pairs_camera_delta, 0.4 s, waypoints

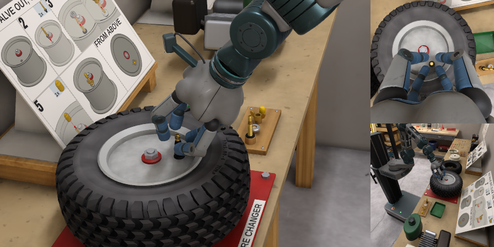R -9 17 1011, -43 56 70, 88 11 45, 28, tips 0 -24 157, 23 0 158, 0 23 158, -23 0 158. Camera 734, -7 -84 -54

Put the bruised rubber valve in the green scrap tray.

position x=+1 y=+10 z=+5 rotation rx=+0.0 ry=-0.1 rz=+0.1 grip=-1 thumb thumb_x=+0 thumb_y=+0 thumb_z=+1 index index_x=+0 index_y=+0 index_z=+0 middle middle_x=+0 middle_y=+0 middle_z=+0 ring ring_x=+0 ring_y=+0 ring_z=+0
